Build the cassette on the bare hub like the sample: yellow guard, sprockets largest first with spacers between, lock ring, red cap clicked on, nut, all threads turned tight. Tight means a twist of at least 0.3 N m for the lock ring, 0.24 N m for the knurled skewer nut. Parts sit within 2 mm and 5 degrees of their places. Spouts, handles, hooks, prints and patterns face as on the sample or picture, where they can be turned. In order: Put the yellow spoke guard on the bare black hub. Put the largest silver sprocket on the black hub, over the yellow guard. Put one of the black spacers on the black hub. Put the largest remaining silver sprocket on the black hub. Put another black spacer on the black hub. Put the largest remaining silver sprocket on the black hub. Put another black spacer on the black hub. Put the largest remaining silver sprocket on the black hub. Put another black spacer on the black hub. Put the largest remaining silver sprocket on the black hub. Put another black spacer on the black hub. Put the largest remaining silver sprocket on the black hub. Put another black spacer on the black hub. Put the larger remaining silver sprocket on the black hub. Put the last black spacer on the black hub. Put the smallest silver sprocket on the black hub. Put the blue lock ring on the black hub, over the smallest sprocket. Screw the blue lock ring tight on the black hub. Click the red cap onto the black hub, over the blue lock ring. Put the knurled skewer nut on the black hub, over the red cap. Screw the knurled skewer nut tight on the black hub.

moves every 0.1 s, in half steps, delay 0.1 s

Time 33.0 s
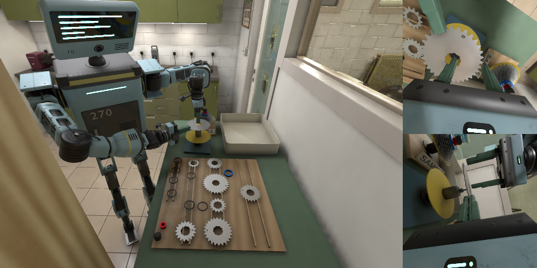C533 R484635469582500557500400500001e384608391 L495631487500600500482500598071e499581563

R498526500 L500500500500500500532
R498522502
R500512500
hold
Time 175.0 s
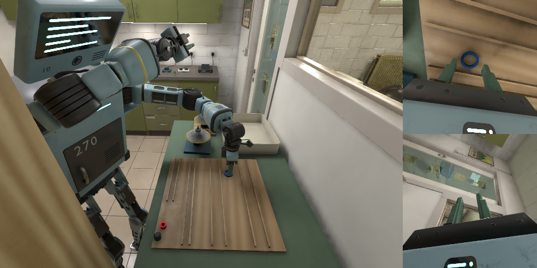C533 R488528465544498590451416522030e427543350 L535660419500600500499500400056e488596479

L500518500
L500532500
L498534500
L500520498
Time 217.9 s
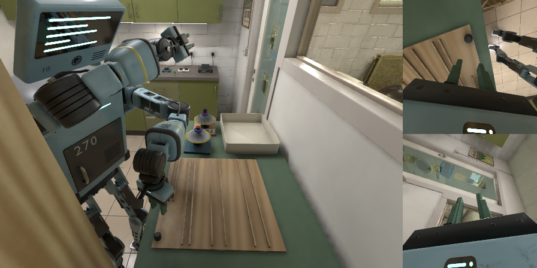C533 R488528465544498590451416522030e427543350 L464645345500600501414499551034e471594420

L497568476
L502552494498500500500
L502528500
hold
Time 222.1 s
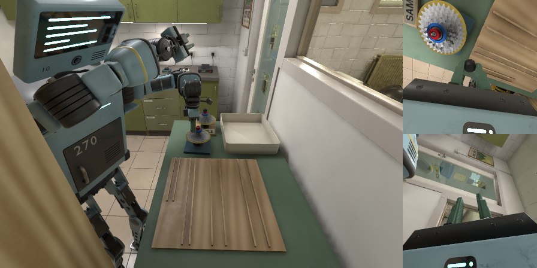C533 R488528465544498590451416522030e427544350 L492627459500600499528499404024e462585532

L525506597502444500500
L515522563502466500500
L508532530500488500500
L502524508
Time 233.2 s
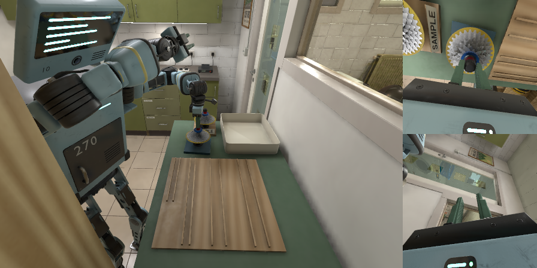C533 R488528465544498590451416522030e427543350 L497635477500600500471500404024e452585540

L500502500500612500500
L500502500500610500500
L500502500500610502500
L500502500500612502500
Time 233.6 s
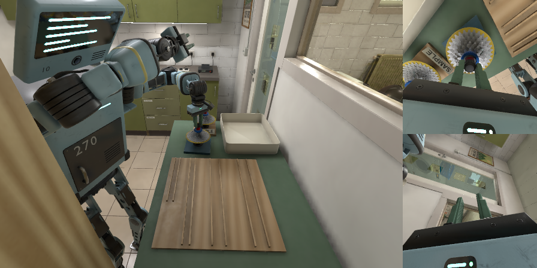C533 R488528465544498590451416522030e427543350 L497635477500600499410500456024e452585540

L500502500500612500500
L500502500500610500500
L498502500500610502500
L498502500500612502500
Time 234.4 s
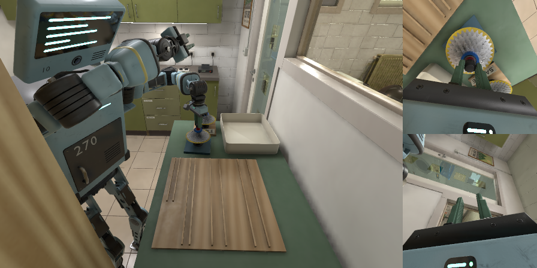C533 R489528465544498590451416522030e427543350 L497635477500600499453501588024e452586540

L498502500502612500500
L498502500500610502500
L498502500502612502500
L498502500502604500500
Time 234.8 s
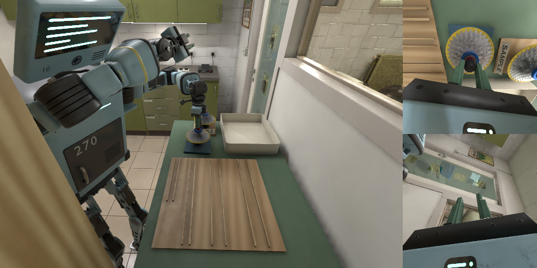C533 R489528465544498590451416522030e427543350 L497635477500600499543501590024e452585540

L498502500500566500500
hold
L498502500500504500500
hold
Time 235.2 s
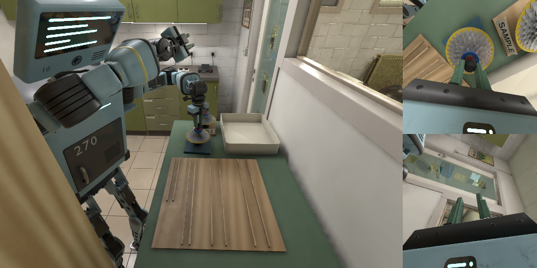C533 R489528465544498590451416522030e427543350 L497635477500600500575500567024e452585540

hold
L498502500500500500510
hold
hold
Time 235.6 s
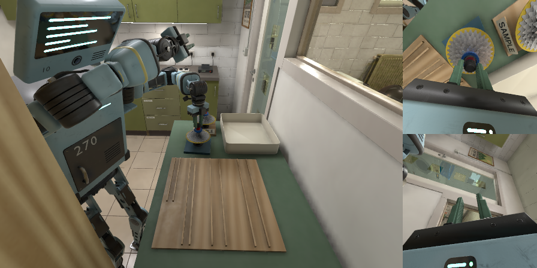C533 R488528465544498590451416522030e427543350 L496635477500600499575501566034e452585540

L502500500502498500500
L502500500502490500500
L500500500500454500500
L500498500500414500500
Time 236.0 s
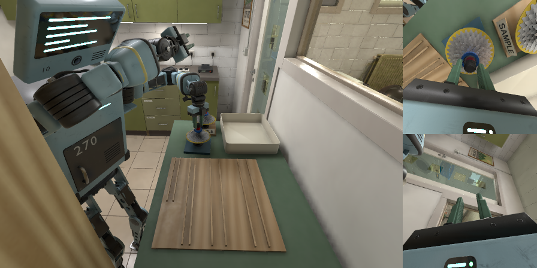C533 R488528465544498590451416522030e427543350 L497635477500600500570500571034e452585540

L500498500500394500500
L500500500500390500500
L500500500500388498500
L500500500500388498500
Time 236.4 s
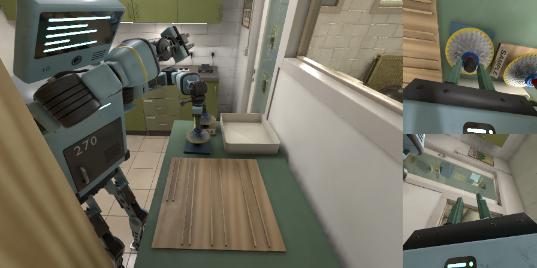C533 R488528465544498590451416522030e427543350 L496635477500600500490500599034e452586540

L500500500500390500500
L500500500500390500500
L500500500500390500500
L500500500500388500500
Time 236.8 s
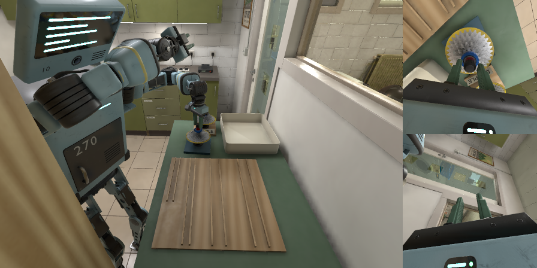C533 R488528465544498590451416522030e427543350 L496635477500600500427500568034e452586540

L500500500500388500500
L500500500500390500500
L500500500500388500500e500494500
L500500500500388498500
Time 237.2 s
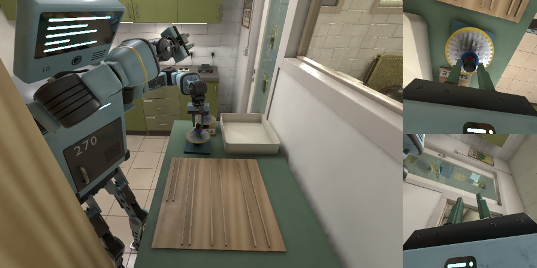C533 R488528465544498590451416522030e427543350 L496635477500600499400500493034e452586540

L502498500500390498500
L500502500500390500500
L500500500500390500500
L500500500500388500500
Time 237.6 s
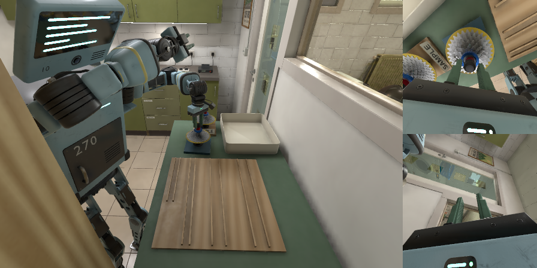C533 R488528465544498590451416522030e427544350 L497635477500600499437500422034e452585540

L500500500500388500500
L500500500500390500500
L500500500500390500500
L500500500500390500500
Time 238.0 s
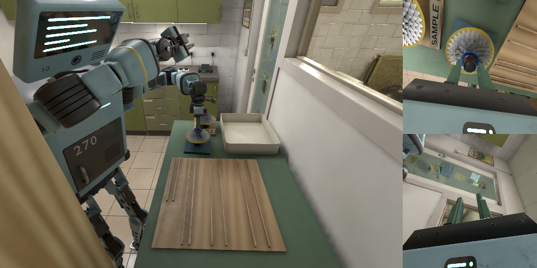C533 R488528465544498590451416522030e427543350 L497635477500600499524499403034e452586540

L500500500502388500500
L500500500502388500500
L500498500500390500500
L500498500500390500500
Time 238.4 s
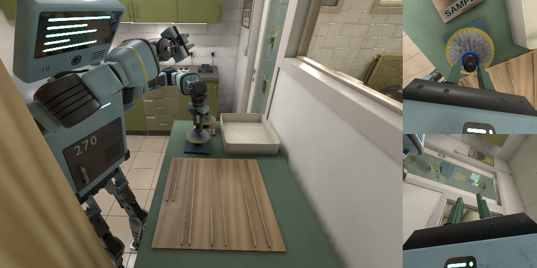C533 R488528465544498590451416522030e427543350 L497635477500600500588500452034e452586540

L500500500500388500500e500492502
L500502500500396500500
L500498500500432498500
L498500500500474500500
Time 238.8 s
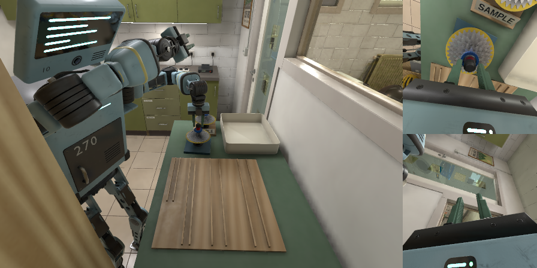C533 R488528465544498590451416522030e427544350 L497635477500600500599500516034e452585540

hold
L500500500500500500480
hold
hold
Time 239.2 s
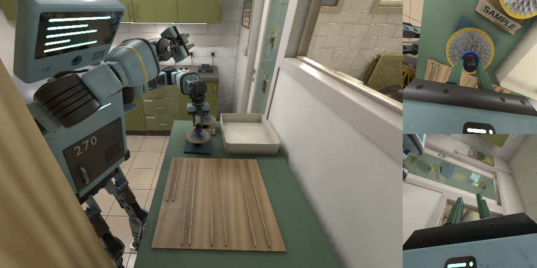C533 R488528465544498590451416522030e427543350 L497635477500600500598500521025e452585540

hold
L500500500500508500500
L500500500500546500500
L500500500500588502500
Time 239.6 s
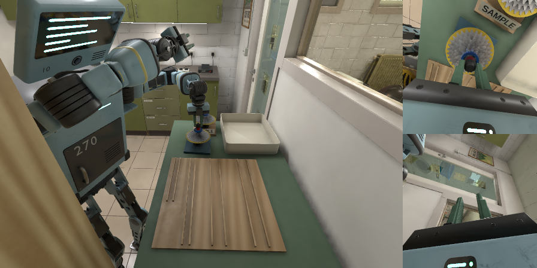C533 R488528465544498590451416522030e427543350 L497635477500600500600500507024e452585540

L500500500500608502500
L500500500500610500500
L500500500500610500500
L500500500500610502500
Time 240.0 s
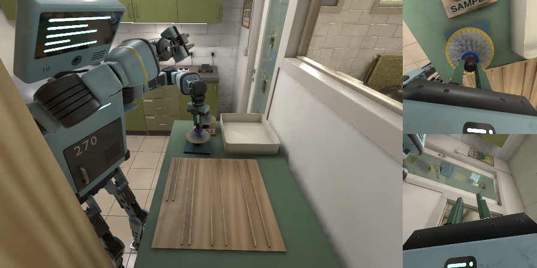C533 R488528465544498590451416522030e427543350 L497635477500600500574500433024e452585540

L500500500500612502500
L500500500500612500500
L500500500500610500500
L500500500500610500500
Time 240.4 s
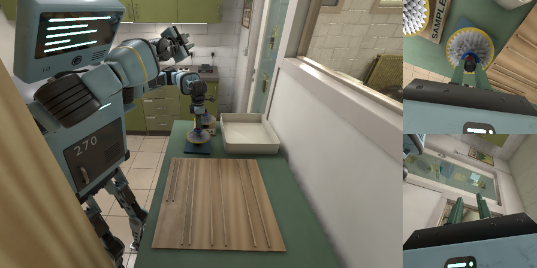C533 R488528465544498590451416522030e427543350 L497635477500600500512500401024e452585540

L500502500500612500500
L500502500500612500500
L500502500500610500500
L500502500500610502500
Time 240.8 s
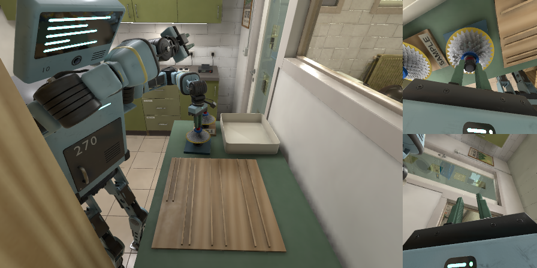C533 R488528465544498590451416522030e427543350 L497635477501600499428500431024e452586540

L500502500500610500500
L500502500500612500500
L500502500500612502500
L500502500500612500500
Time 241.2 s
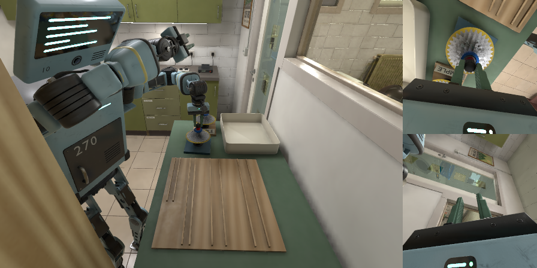C533 R488528465544498590451416522030e427543350 L497635477500600499400500495024e452586540

L500502500500612500500e500496500
L498502500500610502500
L498502500500610502500
L498502500500610500500
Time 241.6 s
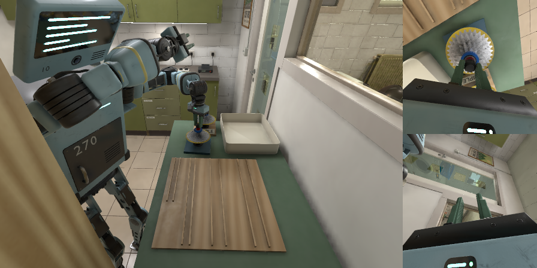C533 R488528465544498590451416522030e427543350 L497635477500600499429501570024e452585540

L498502500500612500500
L498502500500610502500
L500502500500610502500
L498502500500610500500
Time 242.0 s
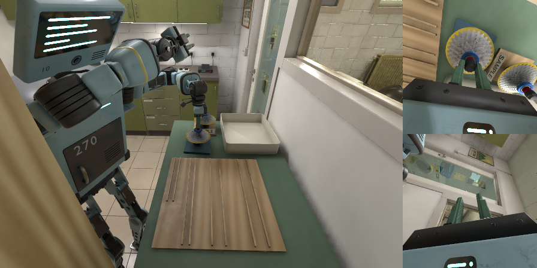C533 R488528465544498590451416522030e427544350 L497635477500600499513501599024e452586540

L498502500500612500500
L498502500502604502500
L498502500502566500500
L498502500500524500500
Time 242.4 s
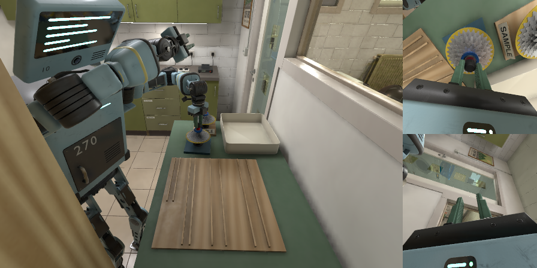C533 R489528465544498590451416522030e427544350 L497635477500600500571500571024e452586540

hold
hold
L500500500500500500500
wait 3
L500500500500500500510
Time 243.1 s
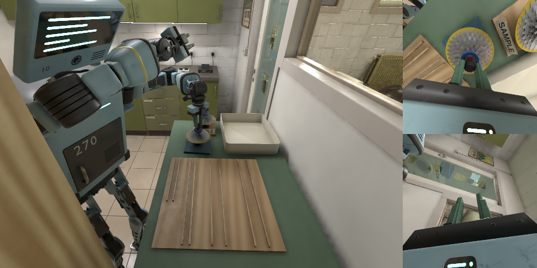C533 R488528465544498590451416522030e427543350 L497635477500600500575500567024e452586540

hold
hold
hold
L500500500500496500500
L500500500500462500500
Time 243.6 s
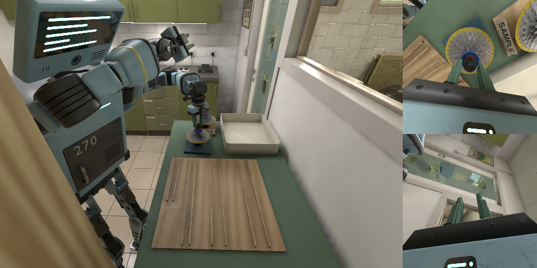C533 R488528465544498590451416522030e427543350 L497635477500600500574500567034e452586540

L498502500500420500500
L498502500500394500500
L500500500500390500500
L502498500500390500500
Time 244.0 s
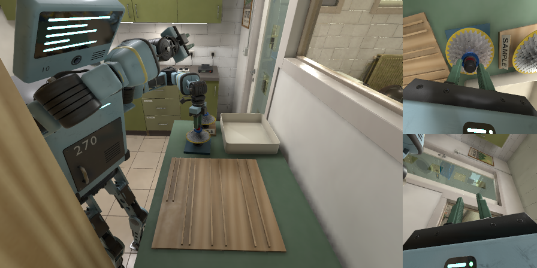C533 R488528465544498590451416522030e427543350 L496635477500600500524500597034e452586540

L500500500500390500500
L500500500500388500500
L500500500500388500500
L500500500500388500500
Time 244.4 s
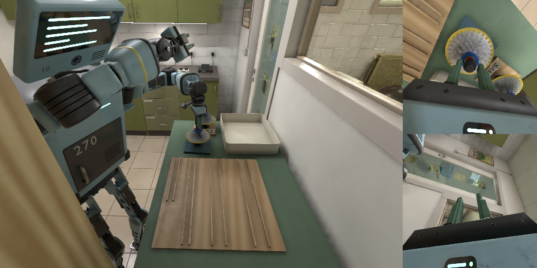C533 R488528465544498590451416522030e427543350 L497635477500600500445500584034e452586540

L500500500500390500500
L500500500500390500500
L500500500500390500500
L500500500500388500500
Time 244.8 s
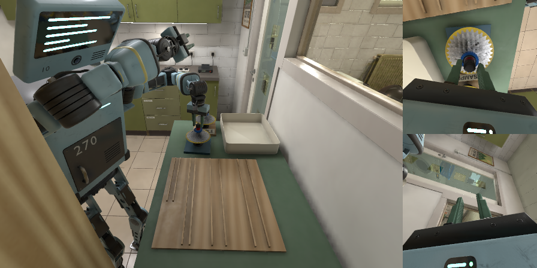C533 R488528465544498590451416522030e427543350 L496635477500600499404500527034e452586540

L500500500500388500500
L500500500500388500500
L500500500502388500500
L500500500502388500500
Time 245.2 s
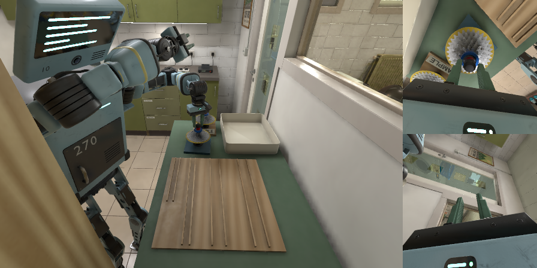C533 R488528465544498590451416522030e427543350 L496635477500600499421499439034e452587540

L500500498500390498500
L500500500500390498500e500492500
L500500500500388500500
L502498500500390500500
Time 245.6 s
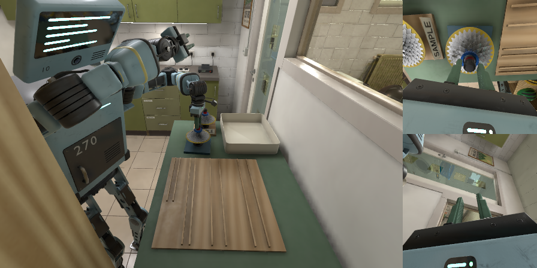C533 R488528465544498590451416522030e427543350 L496635477500600500480500402034e452586540

L500500500500390500500
L500500500500388500500
L500500500500388500500
L500500500500390500500
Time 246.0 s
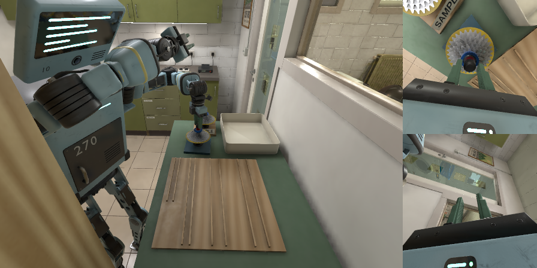C533 R488528465544498590451416522030e427543350 L497635477500600500567500425034e452586540

L500500500500390500500
L500500500500390500500
L500500500500392500500
L500500500500426500500
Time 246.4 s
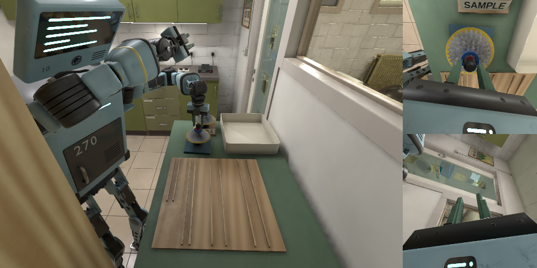C533 R488528465544498590451416522030e427543350 L497635477500600500599500488034e452586540

L500500500500470500500
hold
L500500500500500500480
hold
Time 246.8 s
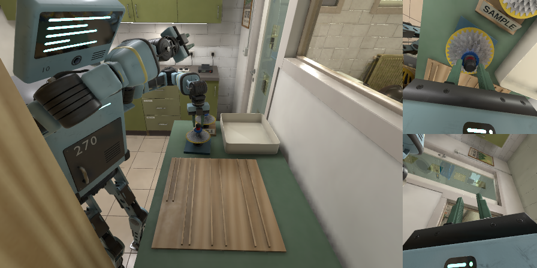C533 R488528465544498590451416522030e427543350 L497635477500600500598500521034e452586540

hold
hold
L500500500500504500500
L500500500500538500500
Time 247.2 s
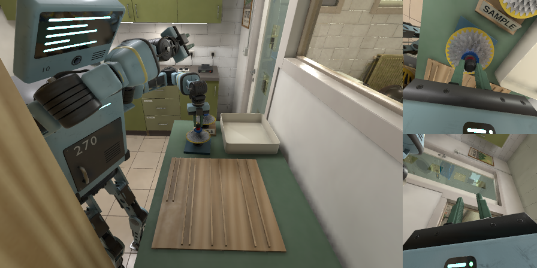C533 R488528465544498590451416522030e427543350 L497635477500600500598500521024e452586540

L500500500500580500500
L500500500500604500500
L500500500500610500500
L500500500500610500500
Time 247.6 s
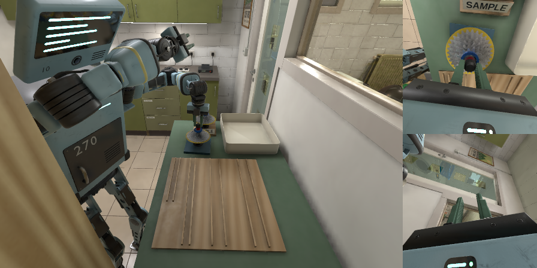C533 R488528465544498590451416522030e427543350 L497635477500600500596500472024e452586540

L500500500500610500500
L500500500500612500500
L500500500500612500500
L500500500500612500500
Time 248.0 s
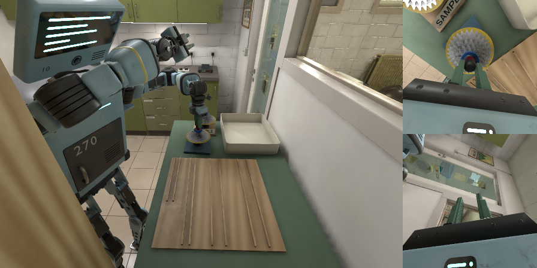C533 R488528465544498590451416522030e427543350 L497635477500600500545499411024e452587540

L500500500500610500500e500494500
L500500500500610500500
L500500500500610500500
L500500500500610500500
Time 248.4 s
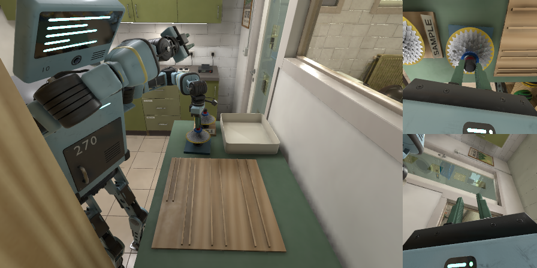C533 R488528465544498590451416522030e427543350 L497635477500600499465500406024e452586540

L500500500500612500500
L500500500500612500500
L500500500500612500500
L500500500500612500500
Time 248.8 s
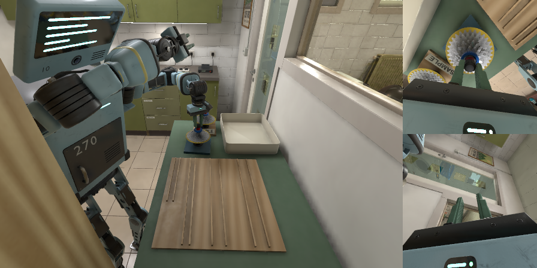C533 R488528465544498590451416522030e427544350 L497635477500600499408500461024e452586540

L500500500500610500500
L500500500500610500500
L500500500500610500500
L498500500500612500500
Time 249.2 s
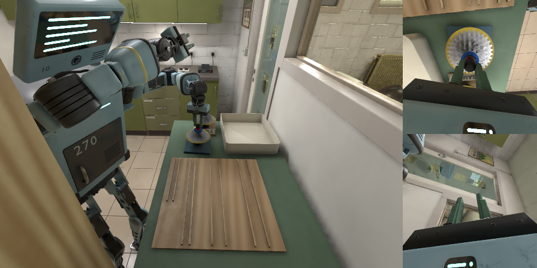C533 R488528465544498590451416522030e427544350 L497635477500600499414500551024e452586540

L498500500500612500500
L498500500500612500500
L498502500500612500500
L498502500500610500500
